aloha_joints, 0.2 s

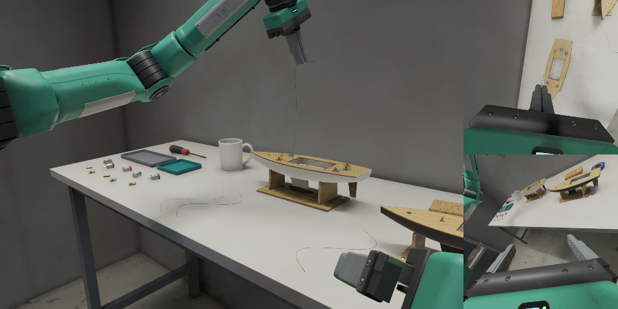R joints 44 21 -21 98 -88 87 -15, 608 -66 975, -2 90 -43, 89 -18 -42, 110. L joints 96 64 -59 79 -112 109 -39, 629 592 1152, 34 21 -92, -64 -67 -39, 1. Torso joints 536. Camera 477 -300 1153, -2 97 -25, 100 1 -4
[1.683, 1.115, -1.032, 1.377, -1.961, 1.895, -0.680, 0.01, 0.776, 0.370, -0.365, 1.702, -1.529, 1.519, -0.263, 1.00, 0.536]

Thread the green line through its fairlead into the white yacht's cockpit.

[1.665, 1.130, -1.033, 1.381, -1.961, 1.874, -0.687, 0.04, 0.776, 0.370, -0.365, 1.702, -1.529, 1.519, -0.263, 1.00, 0.536]
